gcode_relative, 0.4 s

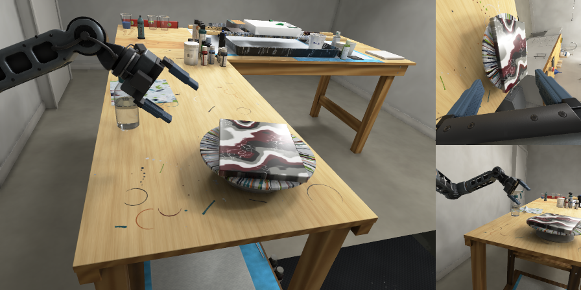R 691 -349 1048, -15 -81 -57, -10 -56 82, 94. Camera 96 -259 1315, 80 -26 -53, -25 -96 9

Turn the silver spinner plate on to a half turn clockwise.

M2
